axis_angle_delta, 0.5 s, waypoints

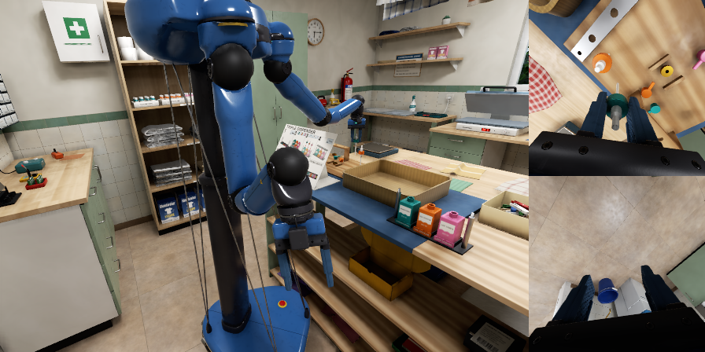R 326 -471 181, 22 -23 -95, 96 20 18, 69. L 401 745 166, 4 7 -100, -100 3 -4, 30. Base. Camera 391 -864 555, -32 87 -36, 95 32 -5

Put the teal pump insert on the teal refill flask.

right position: 0.0 -0.1 0.0; rotation: 0.95 -0.27 0.16 0.1
left position: 4.7 -5.1 9.5; rotation: 0.58 -0.70 0.41 15.1; gripper: 0.0
base: 0.0 0.0 0.0
